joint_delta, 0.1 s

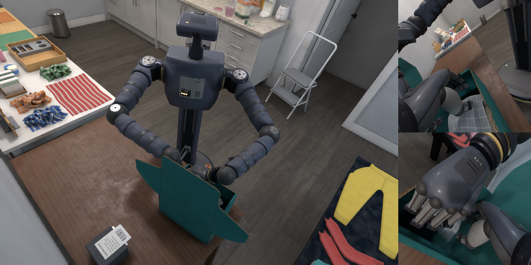R joints 82 14 -88 74 79 -60 -2, 597 34 132, -1 -18 -98, 47 87 -17, 31, tips 15 24 124, 21 70 125, 4 70 125, -13 71 122, -27 72 109. L joints 73 32 -79 76 122 -81 -80, 503 85 132, -12 -12 -98, 47 87 -17, 31, tips 15 -24 124, 21 -70 125, 4 -70 125, -12 -71 122, -28 -73 109. Torso joints 704. Base. Camera 1125 51 1057, -71 2 -71, -9 99 11

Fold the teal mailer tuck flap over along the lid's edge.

R517504516515503490509501t500500500i500500500m500500500r500500500l500500500 L522510511520500485525501t500500500i500499500m500500500r500500500 B500500500
